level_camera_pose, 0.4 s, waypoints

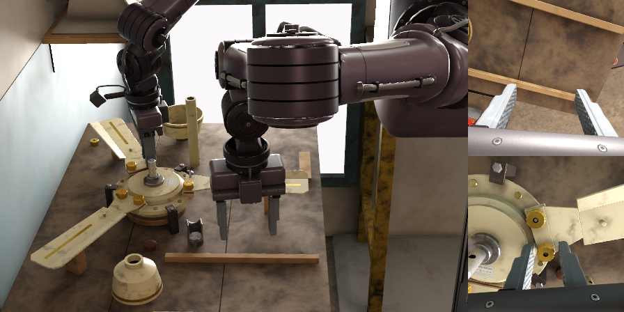R -195 782 1346, 1 100 0, -29 0 96, 28. L 0 718 1000, 0 100 1, 99 0 12, 67. Base. Camera 861, -2 50 86, 100 3 0
R451696586501600500471500596028 L500679500500600501599500512067 B500500500

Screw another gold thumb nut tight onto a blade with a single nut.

R451695586501600500410500543028 L500680500
